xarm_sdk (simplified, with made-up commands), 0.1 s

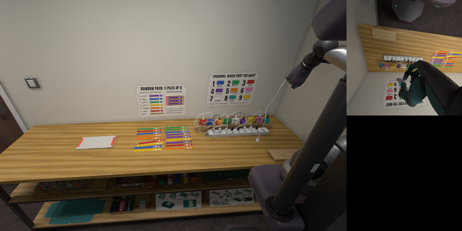R 453 -119 539, 86 -34 -38, -25 36 -90, 2, tips 18 34 106, 19 58 108, 7 46 62, -10 43 55, -22 42 51. Base. Camera -380 529 823, 85 0 -52, 0 -100 0
arm.set_servo_cartesian([453.3, -118.7, 539.2, -113.0, 13.2, -117.1])
arm.set_gripper_position(22)
arm.move_thumb(17.8, 34.2, 106.1)
arm.move_index(19.3, 57.6, 108.2)
arm.move_middle(6.7, 45.7, 62.4)
arm.move_ring(-10.5, 43.4, 55.5)
arm.move_little(-22.1, 41.8, 50.7)
base.move(0.0, 0.0, 0.0)

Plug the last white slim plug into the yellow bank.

arm.set_servo_cartesian([453.0, -117.0, 539.5, -113.0, 13.1, -117.1])
arm.set_gripper_position(0)
arm.move_thumb(19.1, 42.6, 101.5)
arm.move_index(20.3, 49.6, 104.0)
arm.move_middle(6.7, 45.7, 62.3)
arm.move_ring(-10.7, 43.7, 55.3)
arm.move_little(-21.6, 41.8, 50.6)
base.move(0.1, -1.6, 0.0)
